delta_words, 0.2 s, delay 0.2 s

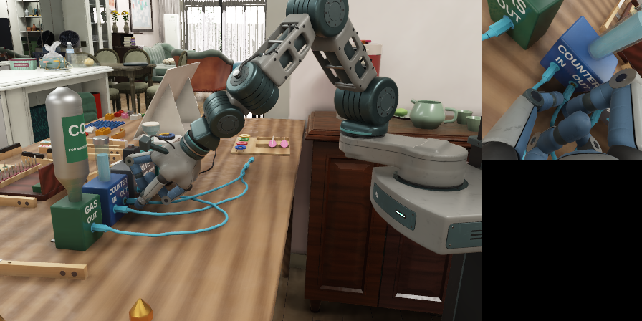R -206 342 829, -67 74 13, 19 0 98, 3, tips 0 -10 158, 21 0 125, 0 12 159, 23 0 99. Base. Camera 380, 0 29 96, 100 0 0

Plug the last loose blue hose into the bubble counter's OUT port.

R left 2 ccw 1 close 3t500501497i500500500m500490494r500500499 B500500500
